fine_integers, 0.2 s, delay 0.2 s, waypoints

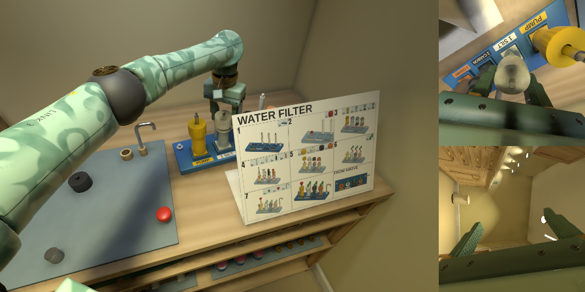R -191 -203 744, -79 54 29, 0 -47 88, 110. L 631 187 1016, 0 0 -100, 10 99 0, 55. Base. Camera 126 27 1426, 67 23 -71, 33 -94 0
-19096,-20337,74422,10412,-12705,-21269,11000,63083,18696,101625,1635,31361,41,5523,0,0,0

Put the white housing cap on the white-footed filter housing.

-19099,-20299,74391,10486,-12618,-21327,11000,63067,18563,101270,10689,29550,6,5189,8,37,-1
